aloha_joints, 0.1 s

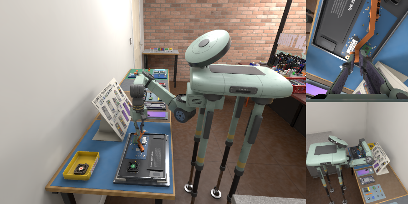R joints 32 114 -63 124 -55 97 -24, 478 211 79, -1 0 -100, 82 57 -1, 12. Torso joints 520. Base. Camera 262 961 651, 16 -88 -45, -98 -18 0
[0.551, 1.983, -1.101, 2.172, -0.954, 1.689, -0.425, 0.10, 0.520, 0.000, 0.000, 0.000]

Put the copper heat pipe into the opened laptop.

[0.395, 1.977, -1.151, 2.112, -1.004, 1.685, -0.087, 0.05, 0.521, 0.000, 0.000, 0.000]
